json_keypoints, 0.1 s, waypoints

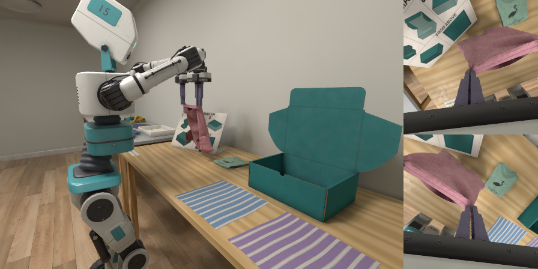R 507 -61 345, -1 0 -100, 45 -90 0, 5. L 502 127 345, 0 0 -100, -24 -97 0, 2. Base. Camera -98 -1043 405, 52 83 -20, 84 -54 0
{"right": {"points": [507.5, -61.0, 464.7, 500.9, -49.8, 344.7, 512.1, -72.2, 344.6]}, "left": {"points": [502.3, 127.0, 465.4, 499.7, 116.7, 345.4, 505.0, 137.7, 345.4]}, "base": [0.0, 0.0, 0.000]}

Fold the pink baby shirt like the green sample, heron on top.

{"right": {"points": [471.3, -61.7, 404.7, 464.6, -49.9, 284.7, 476.3, -73.8, 284.6]}, "left": {"points": [466.5, 126.3, 405.4, 463.7, 115.9, 285.4, 468.9, 136.9, 285.4]}, "base": [-0.2, -0.1, -0.001]}
